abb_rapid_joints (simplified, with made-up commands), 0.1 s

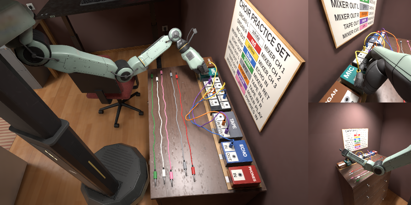R joints 41 43 68 -44 -89 109, 534 -606 79, 31 -46 -83, -83 -55 -1, 0, tips 23 42 129, 24 69 131, 8 54 76, -14 52 68. Torso joints 682. Base. Camera -319 -712 797, 57 32 -76, 36 -92 -12
MoveAbsJ [41.4,42.6,67.9,-43.8,-88.7,109.1], v10, fine, tool0;
g_MoveTo 0.0;
Set_thumb [22.5,42.5,128.7];
Set_index [24.3,68.7,131.0];
Set_middle [8.0,54.3,75.5];
Set_ring [-14.2,52.2,67.6];
Set_torso [682.1];
Set_base [0.0,0.0,0.0];

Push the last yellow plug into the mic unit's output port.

MoveAbsJ [41.4,42.6,65.6,-43.6,-87.5,110.2], v150, fine, tool0;
Set_thumb [24.9,64.0,116.8];
Set_index [28.7,48.6,118.4];
Set_middle [8.0,53.9,75.7];
Set_ring [-14.3,52.3,67.6];
Set_base [0.1,0.0,0.0];
